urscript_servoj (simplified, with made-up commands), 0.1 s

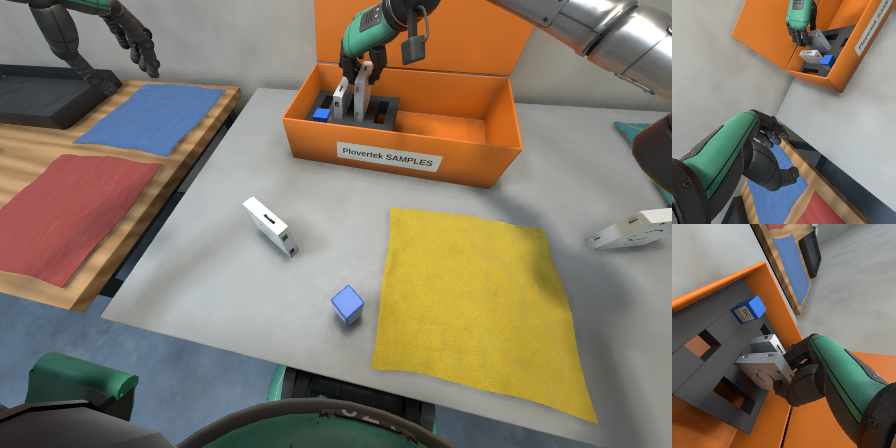R joints 105 10 -80 58 92 -55 -52, 698 75 107, 45 -3 -89, 3 100 -1, 15, tips 15 33 124, 21 63 125, 4 63 125, -13 62 121, -28 61 109. L joints 90 96 -47 119 93 -76 -4, 471 390 209, 10 23 -97, -91 42 0, 45, tips 14 -16 124, 21 -77 125, 4 -77 125, -12 -77 122, -28 -79 109. Torso joints 140. Base. Head 12 44. Camera 191 17 359, 49 15 -86, 20 -98 -6
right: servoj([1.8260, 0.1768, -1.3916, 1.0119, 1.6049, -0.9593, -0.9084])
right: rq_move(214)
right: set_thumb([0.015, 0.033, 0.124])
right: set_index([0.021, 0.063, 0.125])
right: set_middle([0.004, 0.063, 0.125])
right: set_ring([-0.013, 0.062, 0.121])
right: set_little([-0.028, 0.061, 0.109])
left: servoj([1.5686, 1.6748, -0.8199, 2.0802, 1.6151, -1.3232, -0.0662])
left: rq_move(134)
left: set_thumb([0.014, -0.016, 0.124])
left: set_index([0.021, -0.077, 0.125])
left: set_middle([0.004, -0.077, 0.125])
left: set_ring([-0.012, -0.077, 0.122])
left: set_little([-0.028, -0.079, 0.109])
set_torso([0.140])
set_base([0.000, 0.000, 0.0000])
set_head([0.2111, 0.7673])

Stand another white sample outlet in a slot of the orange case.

right: servoj([1.8211, 0.1783, -1.3926, 1.0152, 1.6019, -0.9555, -0.9073])
right: rq_move(253)
right: set_thumb([0.015, 0.047, 0.119])
right: set_index([0.021, 0.055, 0.122])
right: set_middle([0.004, 0.060, 0.123])
right: set_ring([-0.013, 0.060, 0.121])
left: set_thumb([0.015, -0.016, 0.124])
left: set_middle([0.004, -0.076, 0.125])
